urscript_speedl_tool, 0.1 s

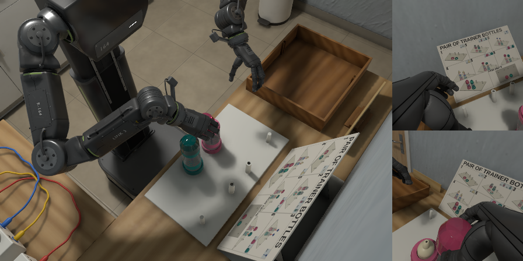R -29 852 544, 19 90 39, 90 0 -44, 46, tips 14 11 104, 17 70 105, 3 70 105, -11 65 102, -23 65 92. L 91 854 688, -18 87 -45, -79 14 59, 74, tips 13 4 104, 18 -82 105, 3 -82 105, -11 -82 102, -24 -83 89. Base. Camera 1074, -5 85 52, 100 6 0

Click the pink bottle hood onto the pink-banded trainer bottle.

speedl(in_tool([0.068, -0.015, 0.078, 0.00, 0.00, 0.00]), a=5) # right
rq_move(156) # right
set_thumb([0.000, 0.000, 0.000]) # right
set_index([0.000, 0.000, 0.000]) # right
set_middle([0.000, 0.000, 0.000]) # right
set_ring([0.000, 0.000, 0.000]) # right
set_little([0.000, 0.000, 0.000]) # right
speedl(in_tool([0.000, 0.000, 0.000, 0.00, 0.00, 0.00]), a=5) # left
rq_move(21) # left
set_thumb([0.000, 0.000, 0.000]) # left
set_index([0.000, 0.000, 0.000]) # left
set_middle([0.000, 0.000, 0.000]) # left
set_ring([0.000, 0.000, 0.000]) # left
set_little([0.000, 0.000, 0.000]) # left
set_base([0.000, 0.000, 0.00])
